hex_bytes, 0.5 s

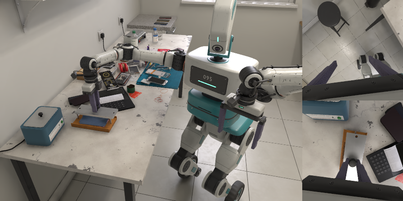R -300 750 1090, 2 100 0, 24 -1 97, 29. L 324 644 730, 0 100 0, -73 0 68, 128. Base. Camera 854, -1 54 84, 100 1 0

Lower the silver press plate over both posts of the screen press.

8E07D08C2800800800EC6800800800800800800000800800800
